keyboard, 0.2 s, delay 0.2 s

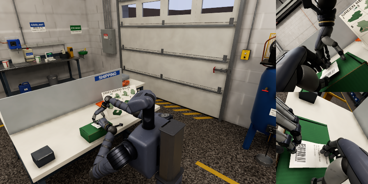R -379 842 1336, 3 99 -11, -95 0 -32, 65, tips 15 7 124, 21 87 125, 5 86 126, -13 87 121, -28 89 109. L -336 826 1254, -45 69 56, 42 72 -55, 19, tips 15 -28 124, 21 -62 126, 3 -63 125, -12 -63 121, -28 -65 109. Base. Camera 1739, -1 38 92, 100 2 0

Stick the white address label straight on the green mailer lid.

R> z3 L> x2
